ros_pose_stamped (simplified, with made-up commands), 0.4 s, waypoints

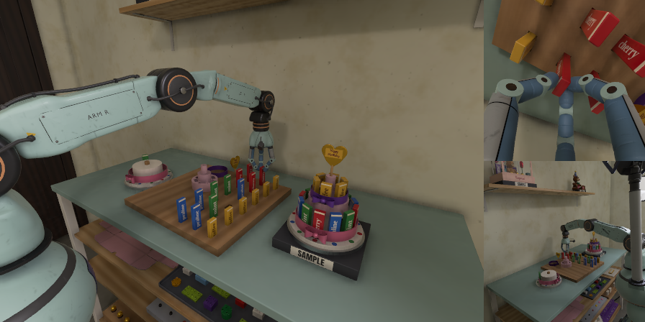R 692 -144 944, 3 -2 -100, 3 100 -2, 8, tips 0 -16 147, 7 7 144, -7 7 144. Base. Camera -73 -555 1286, 79 51 -34, 55 -84 0
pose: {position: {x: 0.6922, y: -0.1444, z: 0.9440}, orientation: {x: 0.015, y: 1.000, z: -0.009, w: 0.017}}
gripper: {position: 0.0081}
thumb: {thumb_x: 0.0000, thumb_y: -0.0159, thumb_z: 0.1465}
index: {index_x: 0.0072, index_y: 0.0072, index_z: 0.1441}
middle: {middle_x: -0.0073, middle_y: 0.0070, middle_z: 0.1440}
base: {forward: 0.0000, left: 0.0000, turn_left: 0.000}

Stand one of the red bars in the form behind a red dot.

pose: {position: {x: 0.6895, y: -0.1351, z: 0.9813}, orientation: {x: 0.016, y: 1.000, z: -0.008, w: 0.018}}
gripper: {position: 0.0046}
thumb: {thumb_x: 0.0000, thumb_y: 0.0058, thumb_z: 0.1339}
index: {index_x: -0.0104, index_y: -0.0069, index_z: 0.1297}
middle: {middle_x: 0.0098, middle_y: -0.0073, middle_z: 0.1305}
